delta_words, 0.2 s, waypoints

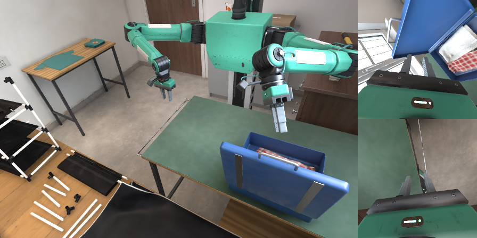R -147 698 1004, 0 100 0, -83 0 55, 35. L 248 468 465, 8 75 -66, 9 65 75, 31. Base. Camera 1610, -7 65 76, 99 11 0

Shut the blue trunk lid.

R right 0 L left 16 up 15 near 23 tipnear 4 cw 5 tipright 3 close 3 B500500500
